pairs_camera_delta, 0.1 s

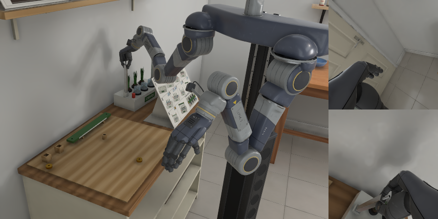R -222 -251 1754, -5 89 45, -86 -26 43, 4, tips 16 33 124, 16 59 126, 7 45 63, -10 43 56, -22 42 51. L 51 137 874, -5 89 45, 81 -23 54, 96, tips 15 12 123, 21 -106 124, 4 -106 125, -13 -107 122, -28 -104 102. Base. Camera 835, 5 -89 -45

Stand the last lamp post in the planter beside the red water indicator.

R: position x=+0 y=+3 z=+2 grip=-4 thumb thumb_x=+1 thumb_y=+14 thumb_z=-4 index index_x=+2 index_y=-13 index_z=-5 middle middle_x=+0 middle_y=-1 middle_z=+0 ring ring_x=+0 ring_y=+0 ring_z=+0 little little_x=+0 little_y=+0 little_z=+0 | L: position x=+0 y=+0 z=+0 | base forward=+0 left=+0 turn_left=+0.0
